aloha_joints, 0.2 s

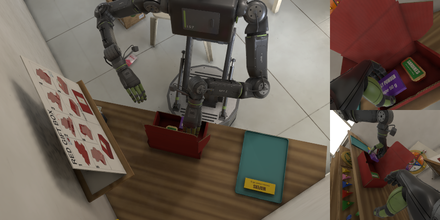R joints -6 62 2 128 82 -45 -26, 408 -229 977, 33 25 -91, 56 73 40, 79, tips 15 0 125, 21 94 125, 4 94 126, -12 95 121, -28 95 107. L joints 52 16 -54 106 22 -100 56, 507 35 960, 0 1 -100, -100 2 0, 54, tips 15 -4 124, 21 -73 125, 4 -73 125, -13 -73 122, -28 -90 109. Torso joints 450. Base. Camera 1005 185 2315, -37 -19 -91, -25 96 -9
[0.908, 0.286, -0.940, 1.847, 0.391, -1.754, 0.976, 0.56, 0.015, -0.004, 0.124, 0.021, -0.073, 0.125, 0.004, -0.073, 0.125, -0.013, -0.073, 0.122, -0.028, -0.090, 0.109, -0.110, 1.082, 0.042, 2.228, 1.435, -0.780, -0.457, 0.83, 0.015, 0.000, 0.125, 0.021, 0.094, 0.125, 0.004, 0.094, 0.126, -0.012, 0.095, 0.121, -0.028, 0.095, 0.107, 0.450, 0.000, 0.000, 0.000]

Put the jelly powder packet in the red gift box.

[0.905, 0.269, -0.961, 1.753, 0.370, -1.666, 0.965, 0.41, 0.016, -0.012, 0.124, 0.021, -0.067, 0.124, 0.004, -0.072, 0.125, -0.013, -0.073, 0.121, -0.028, -0.091, 0.109, -0.108, 1.083, 0.042, 2.229, 1.436, -0.780, -0.455, 0.83, 0.015, 0.000, 0.125, 0.021, 0.095, 0.125, 0.004, 0.093, 0.126, -0.012, 0.095, 0.121, -0.028, 0.095, 0.107, 0.449, 0.000, 0.000, 0.000]
